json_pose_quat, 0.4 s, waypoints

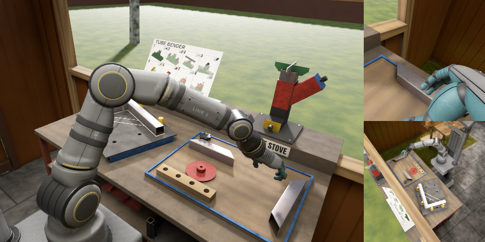R 503 -293 121, 44 16 -89, 12 -99 -12, 50, tips 13 8 104, 17 71 105, 4 71 105. Base. Camera -133 -422 604, 72 50 -48, 59 -81 4
{"arm": {"position": [0.503, -0.293, 0.121], "rotation": [0.071, -0.970, -0.044, -0.228], "gripper": 0.050, "thumb": [0.013, 0.008, 0.104], "index": [0.017, 0.071, 0.105], "middle": [0.004, 0.071, 0.105]}, "base": [0.000, 0.000, 0.000]}

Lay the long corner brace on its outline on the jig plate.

{"arm": {"position": [0.493, -0.376, 0.076], "rotation": [0.063, -0.970, 0.038, -0.231], "gripper": 0.051, "thumb": [0.013, 0.007, 0.104]}}
